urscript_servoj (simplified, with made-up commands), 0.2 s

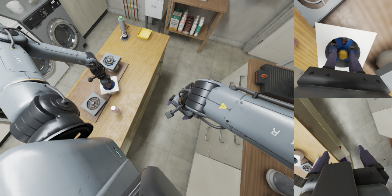R joints 136 -3 -131 112 -34 28 -158, 392 11 350, 0 0 -100, 0 -100 0, 94. L joints 16 96 -64 106 -42 -6 68, 238 553 100, 0 0 -100, 52 85 0, 37. Torso joints 707. Base. Camera 198 39 854, 24 24 -94, 72 -70 0
right: servoj([2.3688, -0.0563, -2.2940, 1.9590, -0.6001, 0.4949, -2.7505])
right: rq_move(0)
left: servoj([0.2707, 1.6692, -1.1155, 1.8513, -0.7284, -0.1122, 1.1806])
left: rq_move(153)
set_torso([0.707])
set_base([0.000, 0.000, 0.0000])

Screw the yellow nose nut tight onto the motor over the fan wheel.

left: servoj([0.2820, 1.6695, -1.1264, 1.8518, -0.7276, -0.1133, 1.6422])
